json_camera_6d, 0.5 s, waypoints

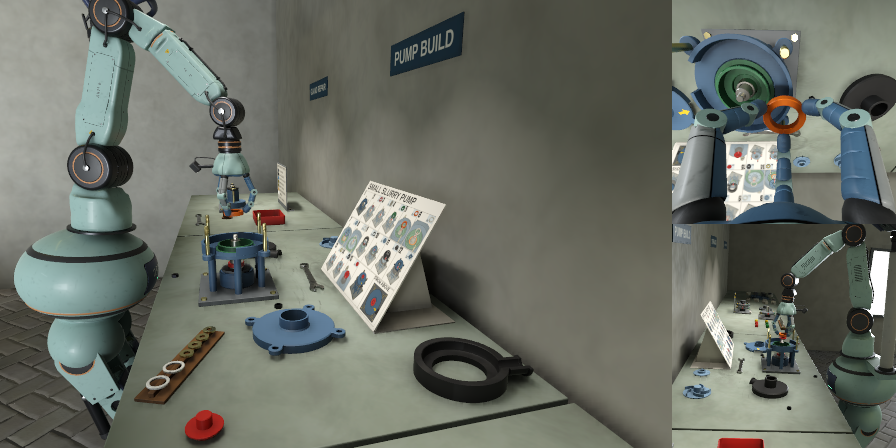R -277 -42 1131, 0 97 23, 23 -23 95, 47, tips 0 -31 146, 28 16 146, -27 16 147. Base. Camera 1258, 1 -98 -22
{"arm": {"position": [-0.277, -0.042, 1.131], "rotation": [-0.973, -0.052, 0.224, 0.230, -0.227, 0.947], "gripper": 0.047, "thumb": [0.000, -0.031, 0.146], "index": [0.028, 0.016, 0.146], "middle": [-0.027, 0.016, 0.147]}, "base": [0.000, 0.000, 0.000]}

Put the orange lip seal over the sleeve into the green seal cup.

{"arm": {"position": [-0.257, 0.001, 1.071], "rotation": [-0.970, -0.056, 0.234, 0.241, -0.210, 0.948], "gripper": 0.031, "thumb": [0.000, -0.026, 0.145], "index": [0.021, 0.013, 0.144], "middle": [-0.021, 0.012, 0.145]}, "base": [0.000, 0.000, 0.000]}
